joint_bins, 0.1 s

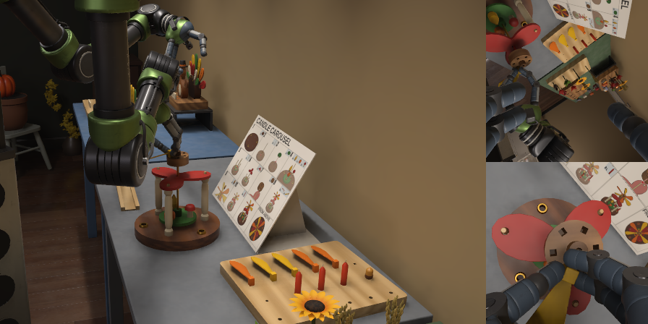R joints -34 -4 121 22 -93 98, 428 9 248, 41 -9 -91, 35 -90 25, 2, tips 0 -10 145, 12 6 144, -12 12 146. L joints 12 37 76 86 -99 147, 623 129 449, -31 -72 -62, 49 -68 55, 70, tips 0 44 145, 12 -43 146, -12 -43 146. Torso joints 765. Base. Camera -518 -1026 685, 73 60 -32, 65 -76 3

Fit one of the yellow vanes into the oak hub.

125 132 125 123 130 144 0 128 128 128 128 128 128 128 128 128 128 128 128 128 128 128 142 128 128 128 128 128 128 128 128 128 128 128 128 128
